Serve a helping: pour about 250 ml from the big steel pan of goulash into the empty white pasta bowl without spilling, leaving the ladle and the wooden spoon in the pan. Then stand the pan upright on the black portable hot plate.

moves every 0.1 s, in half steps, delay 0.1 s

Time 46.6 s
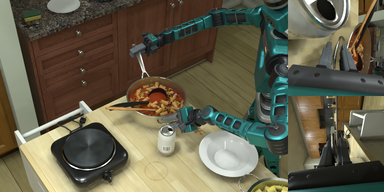C542 R490774630420505441494598517013e600763695 L527791536428558537477429567022e612732464

L500500500500500500478
hold
hold
hold
hold
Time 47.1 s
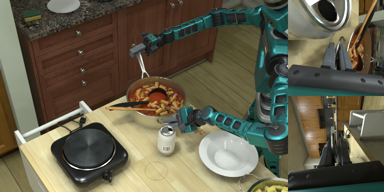C542 R489774630420505441494598517013e600763695 L527792535428559537477429567011e612732464

hold
hold
L501496503
L503494504
hold
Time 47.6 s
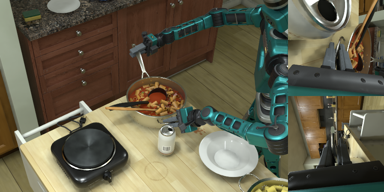C542 R489774630420505441494598517013e600763695 L527792535428559537477429567011e612732464

hold
R502496505496500500500
hold
hold
hold
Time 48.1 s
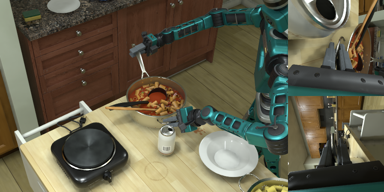C542 R489774631420505440494599516013e600763695 L527792536428558537477429567011e612732464

hold
hold
hold
hold
hold
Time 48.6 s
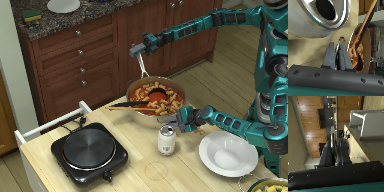C542 R489774631420505440494599516013e600763695 L527792536428558537477429567011e612732464

hold
hold
hold
hold
hold
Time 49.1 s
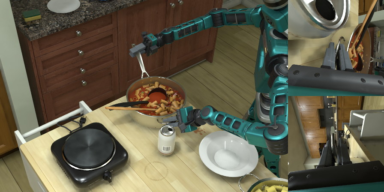C542 R489774631420505440494599516013e600763695 L527792536428558537477429567011e612732464

hold
hold
hold
hold
hold
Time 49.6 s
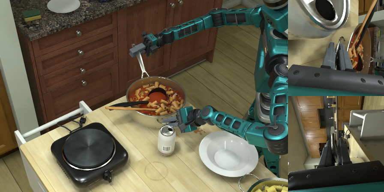C542 R489774631420505440494599516013e600763695 L527792536428558537477429567011e612732464

hold
hold
hold
hold
hold
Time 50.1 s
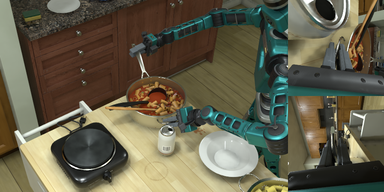C542 R489774631420505440494599516013e600763695 L527792536427558537477429567011e612732464

hold
hold
hold
hold
hold
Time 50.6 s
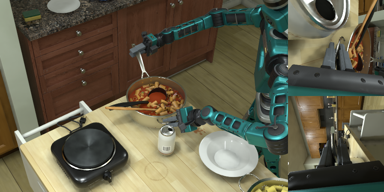C542 R489774631420505440494599516013e600763695 L527792536427558537477429567011e612732464

hold
hold
hold
hold
hold
